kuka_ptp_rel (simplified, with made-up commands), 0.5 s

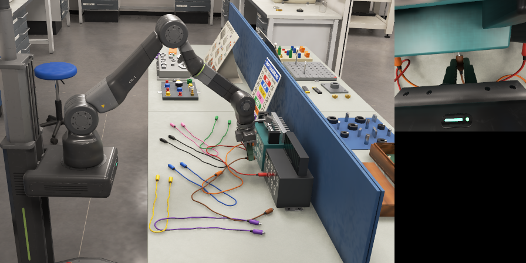R joints -13 54 73 -2 41 10, 686 67 903, 20 2 -98, 7 -100 0, 13. Torso joints 507. Base. Camera 421 -1662 1786, 3 91 -41, 100 -2 3

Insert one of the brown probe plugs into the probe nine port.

PTP_REL {A1 0.09, A2 0.32, A3 -0.32, A4 0.03, A5 0.00, A6 -0.11}
GRIP(0.0)
